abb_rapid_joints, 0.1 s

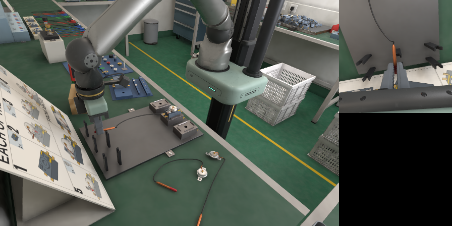R joints -20 50 -10 75 10 57 14, 645 152 82, -3 0 -100, 11 99 0, 6. Torso joints 466. Base. Camera 772 632 503, -50 -63 -60, -82 57 8
MoveAbsJ [-20.1,50.2,-10.5,75.5,10.3,56.9,13.6], vmax, fine, tool0;
g_MoveTo 5.7;
Set_torso [465.9];
Set_base [0.0,0.0,0.0];

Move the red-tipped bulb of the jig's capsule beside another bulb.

MoveAbsJ [-21.0,50.0,-13.5,76.3,13.2,56.8,17.3], vmax, fine, tool0;
g_MoveTo 6.1;
